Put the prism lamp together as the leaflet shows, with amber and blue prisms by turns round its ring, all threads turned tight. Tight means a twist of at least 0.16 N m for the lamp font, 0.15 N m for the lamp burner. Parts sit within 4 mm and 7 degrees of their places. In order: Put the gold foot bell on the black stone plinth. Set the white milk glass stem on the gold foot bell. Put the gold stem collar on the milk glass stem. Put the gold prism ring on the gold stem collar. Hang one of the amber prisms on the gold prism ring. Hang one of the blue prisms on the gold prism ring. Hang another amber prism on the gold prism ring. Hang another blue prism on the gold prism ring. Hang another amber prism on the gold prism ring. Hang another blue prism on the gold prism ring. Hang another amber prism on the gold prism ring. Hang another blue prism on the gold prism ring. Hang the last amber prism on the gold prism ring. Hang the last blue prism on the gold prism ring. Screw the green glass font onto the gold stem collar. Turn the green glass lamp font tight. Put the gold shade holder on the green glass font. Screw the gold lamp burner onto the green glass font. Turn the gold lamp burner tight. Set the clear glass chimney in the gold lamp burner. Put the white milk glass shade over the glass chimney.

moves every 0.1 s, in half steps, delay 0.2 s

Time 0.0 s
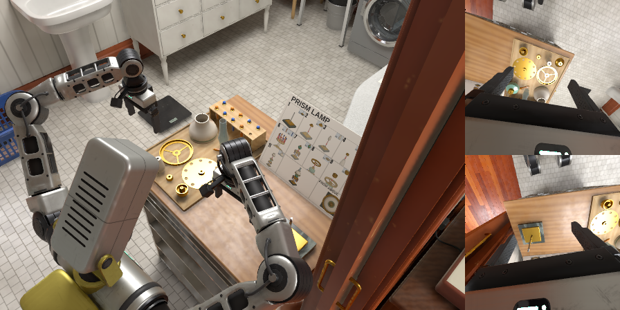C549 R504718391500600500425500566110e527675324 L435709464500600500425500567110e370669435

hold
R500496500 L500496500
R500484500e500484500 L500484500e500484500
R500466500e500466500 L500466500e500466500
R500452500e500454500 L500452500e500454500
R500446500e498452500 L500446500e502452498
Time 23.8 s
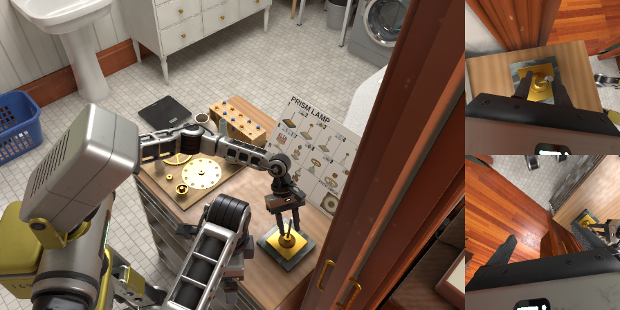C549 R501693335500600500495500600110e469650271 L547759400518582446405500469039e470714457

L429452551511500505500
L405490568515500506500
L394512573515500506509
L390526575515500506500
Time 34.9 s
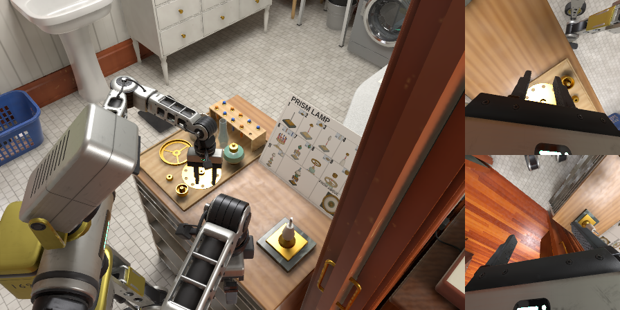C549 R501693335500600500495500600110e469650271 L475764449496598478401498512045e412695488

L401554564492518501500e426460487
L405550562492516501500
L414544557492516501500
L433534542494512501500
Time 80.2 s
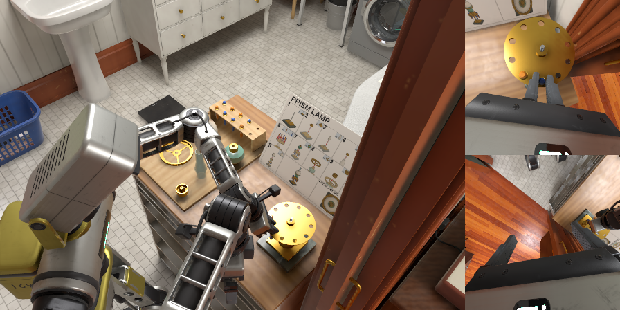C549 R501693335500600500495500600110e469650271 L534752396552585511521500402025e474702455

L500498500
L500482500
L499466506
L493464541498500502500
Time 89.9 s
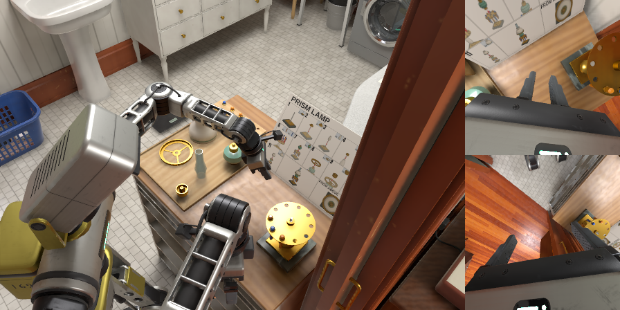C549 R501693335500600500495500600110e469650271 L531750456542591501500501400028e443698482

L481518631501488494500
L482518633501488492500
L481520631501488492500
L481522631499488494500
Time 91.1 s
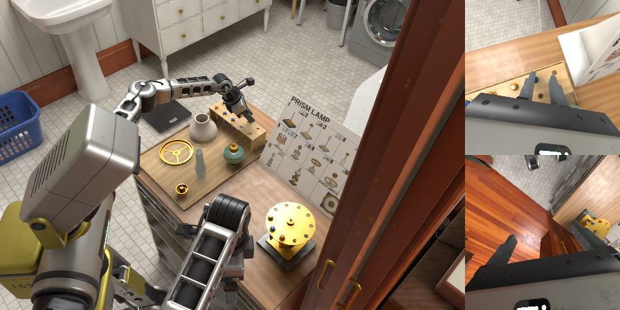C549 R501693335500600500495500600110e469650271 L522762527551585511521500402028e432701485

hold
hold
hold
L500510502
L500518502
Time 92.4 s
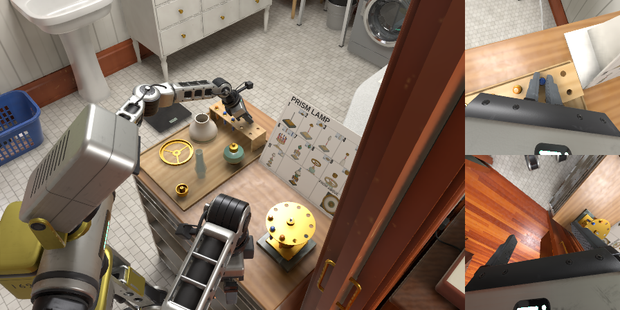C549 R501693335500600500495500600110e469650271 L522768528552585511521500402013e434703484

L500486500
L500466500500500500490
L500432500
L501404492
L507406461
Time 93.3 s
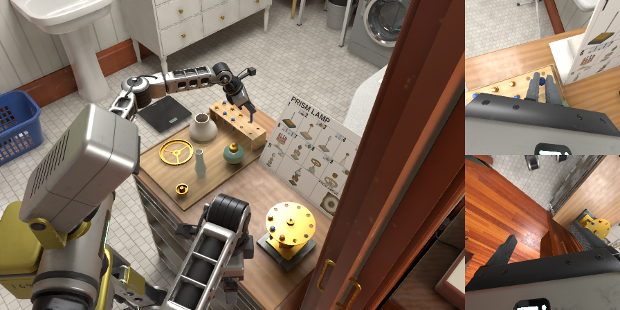C549 R501693335500600500495500600110e469650272 L525742511552585511521500402013e426696487

L528468378
L528472376
Re500500500 L528472376e535490492
L526474376
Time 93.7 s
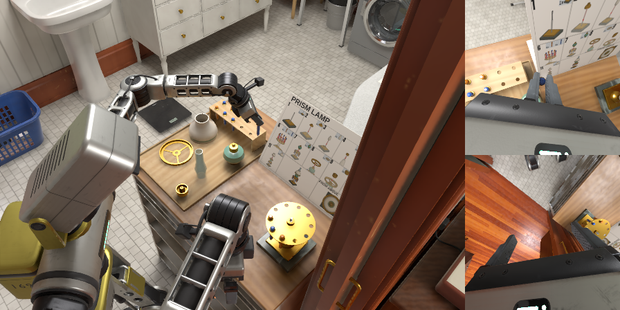C549 R501693335500600500495500600110e469650272 L529736488552585511521500402013e429696486

L526476376
L526480376
L528478376
L528480376e574488465
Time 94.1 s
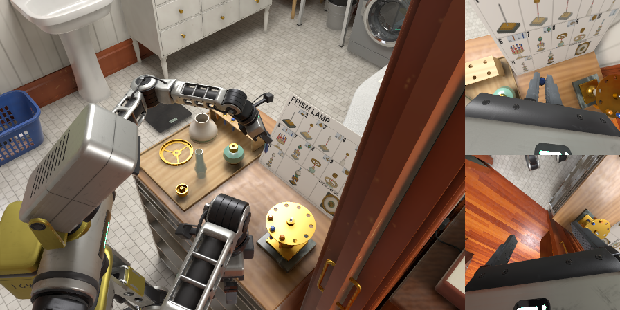C549 R501693335500600500495500600110e469650272 L535731458552585511521500402013e440694483

L525482374e576484459
L525486374e580484448
L525488374e582488440
L526490376e577488435
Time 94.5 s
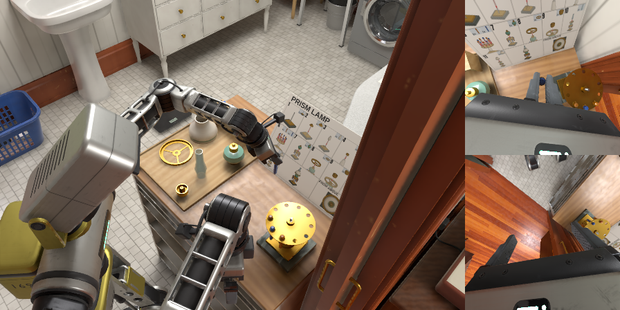C549 R501693335500600500495500600110e469650272 L540727432552585511521500402013e456691474

L526492376e576488425
L526500376e571488417
L528504376e566492410
L525518384
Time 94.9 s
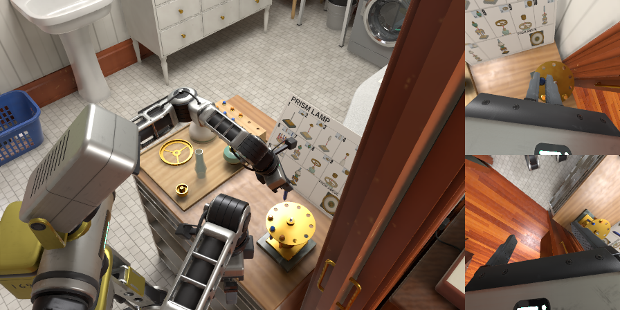C549 R501693335500600500495500600110e469650272 L545726408552585511522500402013e472688458

L520530399
L512536434
L506532469
L501520492
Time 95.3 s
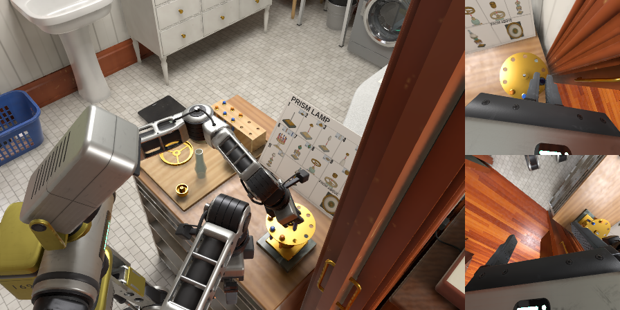C549 R501693335500600500495500600110e469651272 L549731388552585512521500402013e481690442

hold
hold
hold
hold
L502508502
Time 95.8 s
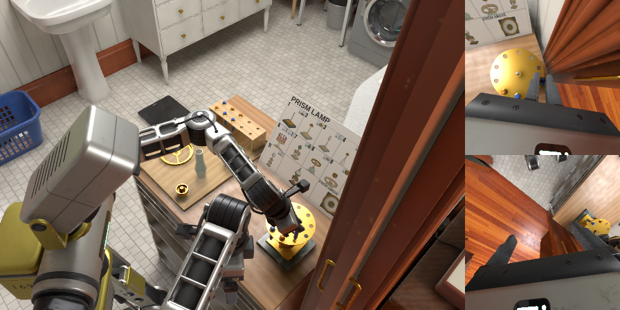C549 R501693335500600500495500600110e469651272 L549734386552585511521500402013e482691441

L502518502
L500538502
L500554502
L500562500
L500558500
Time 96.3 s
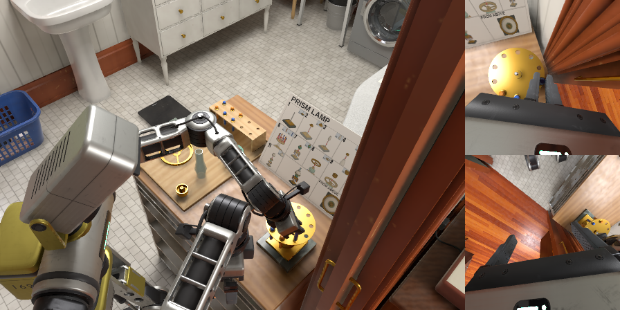C549 R501693335500600500495500600110e469651272 L550740387552585511521500402013e482695441

L500542500
L500528500
L500514500
L498508500500500500512
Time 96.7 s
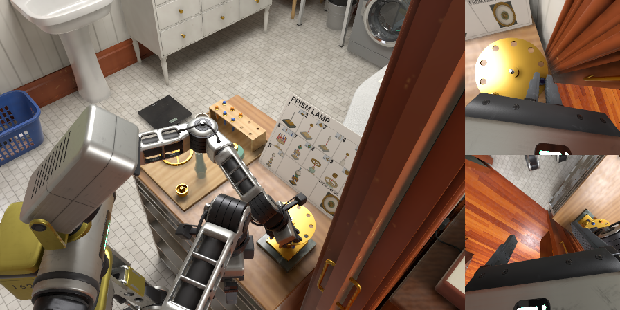C549 R501693335500600500495500600110e469651272 L550751387552585511521500402013e482700441

hold
L500500500
hold
L500496500
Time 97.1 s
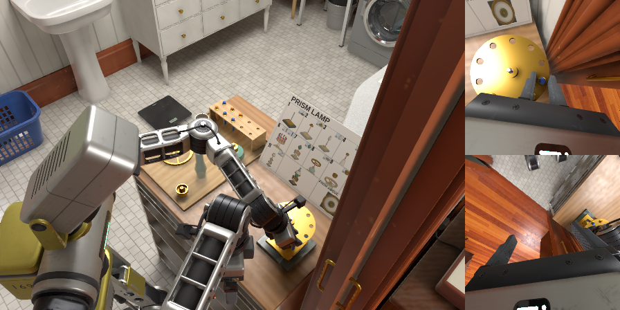C549 R501693335500600500495500600110e469651272 L550752387552585511521500402025e482700441

L500482500
L499468506
L490458537500498500500
L481458577
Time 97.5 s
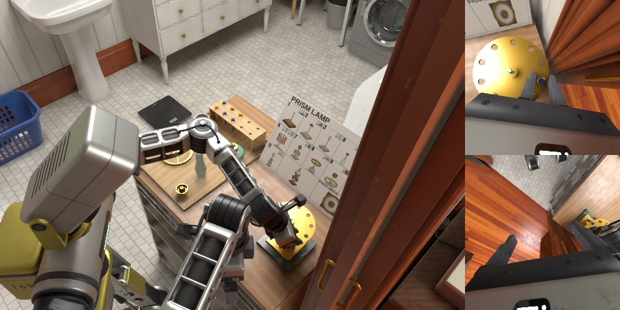C549 R501693335500600500495500600110e469651272 L550748387552585511521500402025e481699442

L473474608500496500500
L468494625500494502503e440490592
L469508629500494502500
L469512629500494500500
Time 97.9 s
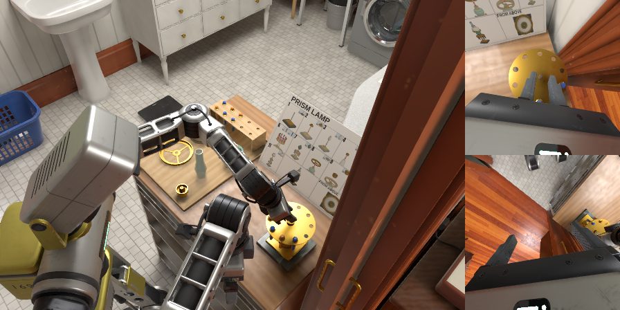C549 R501693335500600500495500600110e469650272 L544743408552585513524500403027e472696458

L467516629
L467516631500496500500
L465520631500494502500
L467520629500494500500
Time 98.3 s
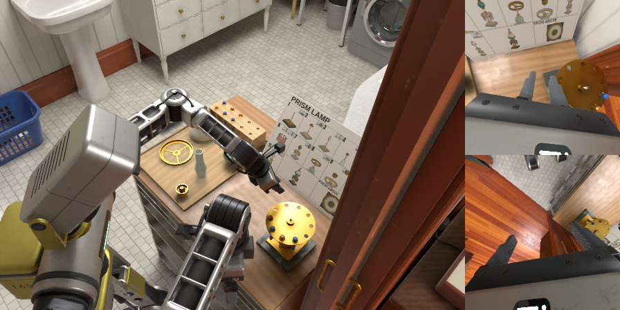C549 R501693335500600500495500600110e469650272 L538746436551585514527500404028e455697475

L467522629500494500500e418498540
L467522629502494500500e425494531
L469520629500494500500
L469522629500494500500
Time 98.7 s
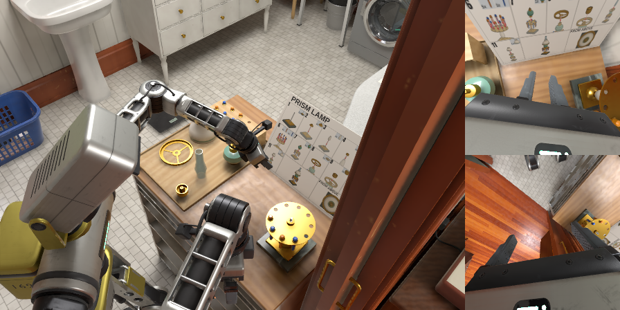C549 R501693335500600500495500600110e469650271 L531750463550585517531500405028e438697484

L467522629500494500500
L467522629
L467522629500496500500
L467522629500494500500
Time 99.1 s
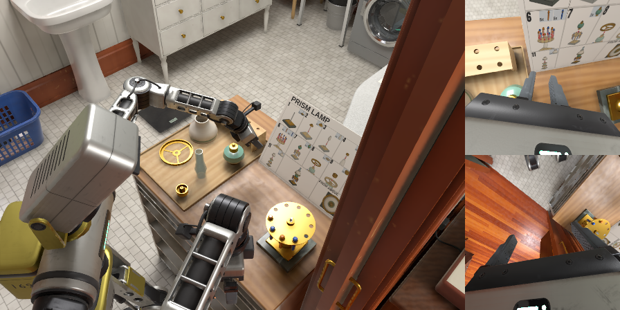C549 R501693335500600500495500600110e469650271 L525755491550585518535500406028e426697487

L467522627502494500500
L467520627502494500500
L468518623500494500500
L473516612500496500500
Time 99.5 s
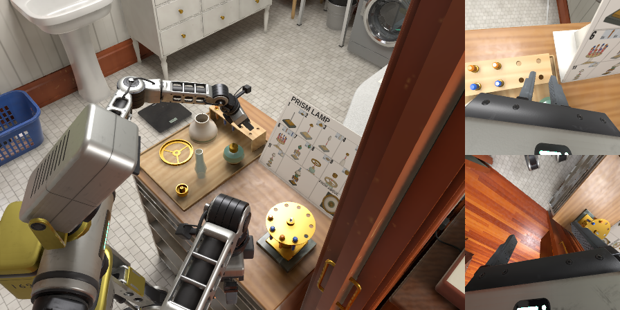C549 R501693335500600500495500600110e469650271 L517760521549585520539500408028e423698487

L480510583502498500500
L486506552502498500500
L493502525
hold
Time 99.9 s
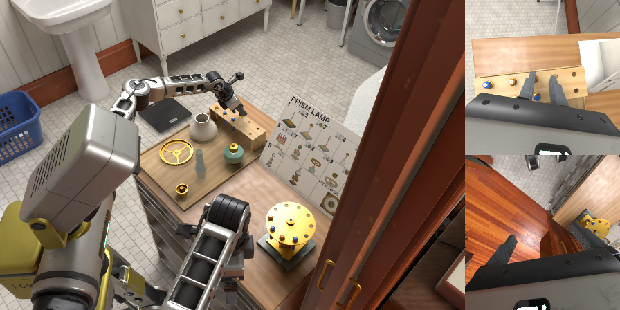C549 R501693335500600500495500600110e469650271 L513762536549585521541499409028e427700486

hold
hold
hold
L500508500
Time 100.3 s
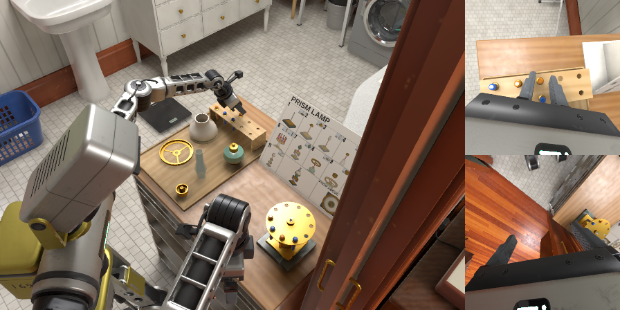C549 R501693335500600500495500600110e469650271 L513762537549585522541500409028e427700486

L500518500
L500526500
L500526500
L500518500
L500510500500500500481
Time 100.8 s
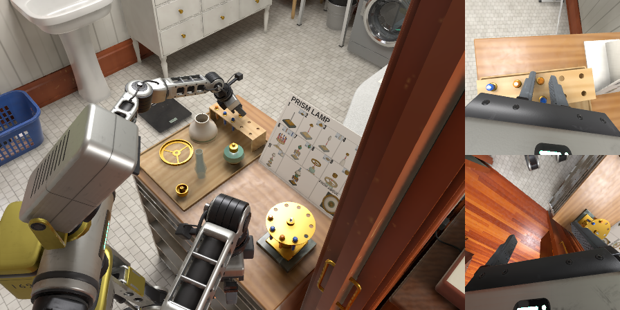C549 R501693335500600500495500600110e469650272 L513767537549585522541500409028e429702486

hold
hold
hold
L500498500
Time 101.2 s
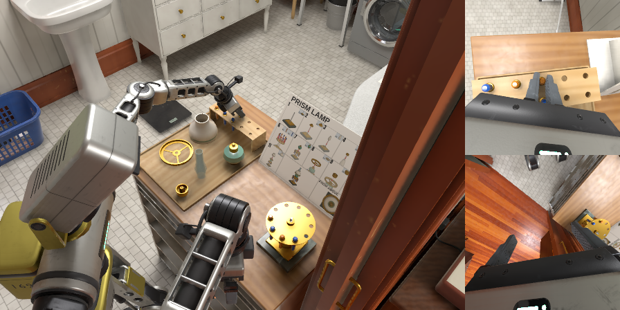C549 R501693335500600500495500600110e469650272 L513768537549585522541500409013e429702486

L500484500
L500462500500500500490
L500428500
L501404494
L513410458500502500500
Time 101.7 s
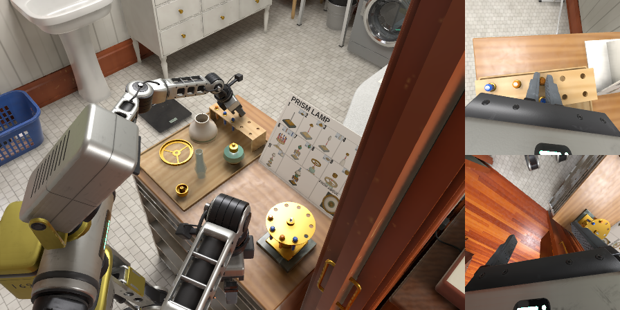C549 R501693335500600500495500600110e469650272 L513762537549585522541500409013e427700486

L527430418500504500500
L535452391500504502500
L538466381500504500500
Re500500500 L541478374498506500500e510490499
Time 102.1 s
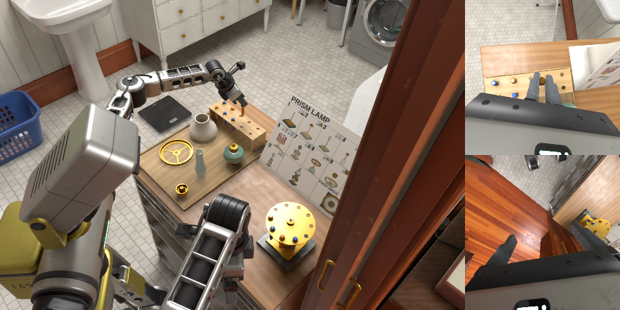C549 R501693335500600500495500600110e469650272 L517744523549585521539500408012e422696487

L541480374498506500500
L541480374500506500500
L540484374500506500500
L540486374498506500500
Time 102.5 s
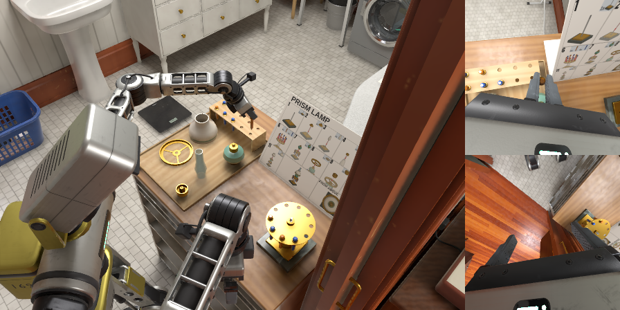C549 R501693335500600500495500600110e469650272 L525740499549585520536500407012e426695487

L540486374498506500500
L541486374e564494478
L541488374500504500500e575488471
L541490374500506500500
